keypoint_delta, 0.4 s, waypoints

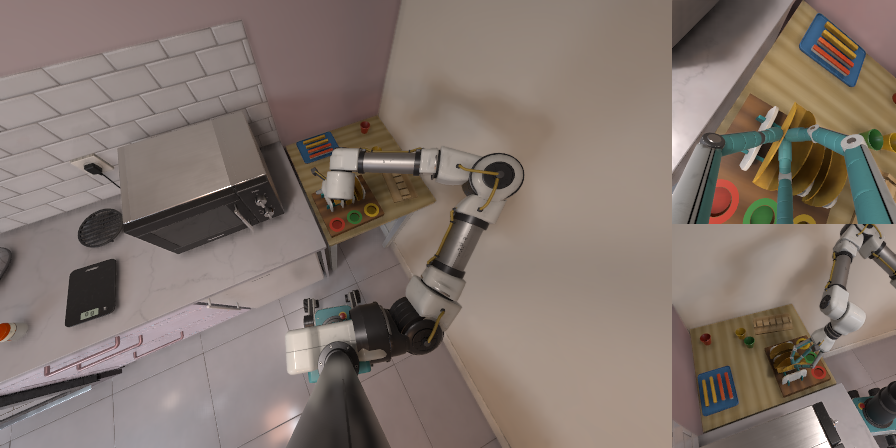R -31 780 489, -14 84 52, 91 -10 41, 2, tips 0 -7 200, 6 5 199, -5 5 200. Base. Camera 1814, 0 92 38, 100 0 0

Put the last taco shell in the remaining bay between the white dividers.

R501503503501503493492504491t500505498i498497499m503496499 B500500500
